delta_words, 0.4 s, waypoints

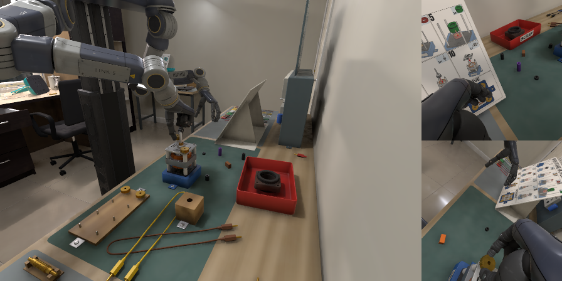R -108 259 664, 0 100 0, 42 0 91, 10, tips 15 29 124, 15 62 125, 7 45 63, -10 43 56, -22 42 51. L -24 299 1014, -24 91 -35, -82 0 57, 95, tips 15 8 124, 21 -101 126, 4 -102 125, -13 -102 121, -28 -100 105. Base. Camera 1202, 1 39 92, 100 -2 0

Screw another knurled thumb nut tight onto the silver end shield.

R down 7 near 1 cw 15 close 10t502514496i503485495m500500500r500500500l501499500 L right 0 close 1t500500500m500500500r500500500l500499500 B500500500
